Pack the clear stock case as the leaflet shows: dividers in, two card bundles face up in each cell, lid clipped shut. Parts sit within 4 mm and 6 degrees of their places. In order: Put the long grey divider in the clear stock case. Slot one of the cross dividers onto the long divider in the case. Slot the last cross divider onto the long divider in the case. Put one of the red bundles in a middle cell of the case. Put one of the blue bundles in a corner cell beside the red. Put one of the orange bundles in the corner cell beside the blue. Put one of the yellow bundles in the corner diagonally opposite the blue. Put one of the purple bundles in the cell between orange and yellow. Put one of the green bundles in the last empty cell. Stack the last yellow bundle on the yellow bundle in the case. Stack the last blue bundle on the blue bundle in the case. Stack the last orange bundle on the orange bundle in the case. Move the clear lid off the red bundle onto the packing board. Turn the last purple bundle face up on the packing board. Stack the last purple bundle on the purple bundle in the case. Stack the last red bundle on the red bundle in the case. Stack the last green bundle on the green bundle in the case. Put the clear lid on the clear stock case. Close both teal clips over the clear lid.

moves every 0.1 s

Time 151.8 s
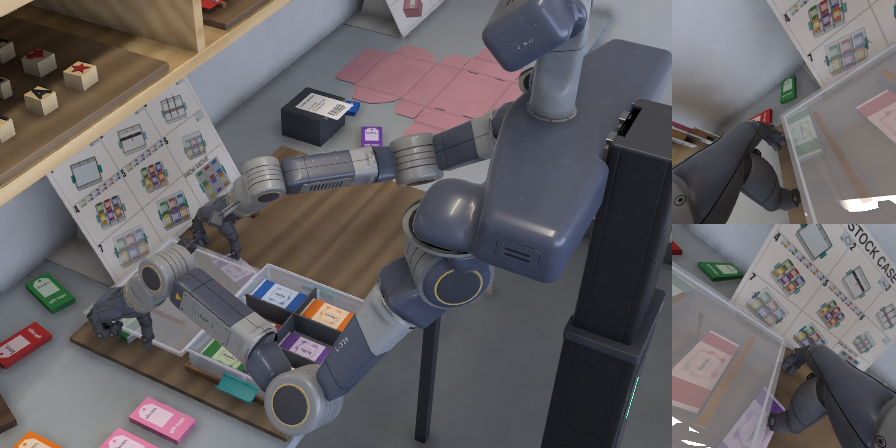C539 R443792592499600501419498559066t512507625i523587625m507587625r490540566l479539559e540748605 L409791533498600501592502460066t513493624i523413626m506413625r490460566l478461560e490760469

Rt503499500
Rt504499500i501500501 Lt503501500
Lt504501500
Rt505499500 Li502500500
Lt505501501
Ri502500500
R500498497t506499500
R500494497 L503494503t505500500
R501489498 L504489504t503498500i501501500m500502500
R504486505t506500499 L507487511t502494500i500503500m500504500r500500498l501500498
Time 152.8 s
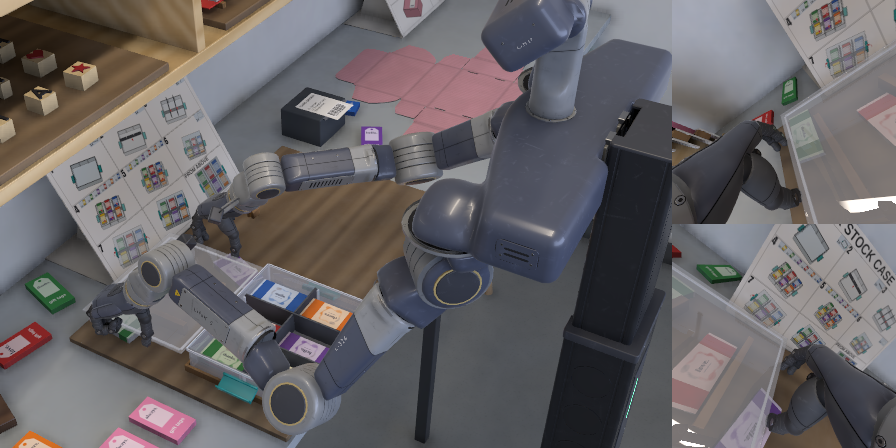C539 R444789593498600502419498559066t514506624i524587626m507587625r490540566l479539559e540748605 L409789533498600501592502460065t513493625i523413626m506414625r490460566l478461560e489760469

R509487513i501500499 L511487519t502490500i500506500m500505500r500500497
R514491524t507500500 L516491530t502493500i500504500m500502500l501500497
R518495532i501500499e518503519 L520494538t503497500i501503500r500500497
R519497536 L522497541t503501500i501501500m500498500r500500497l500500498
R520498536 L523498542t503502500i501500500m500498500l500500498e493495520
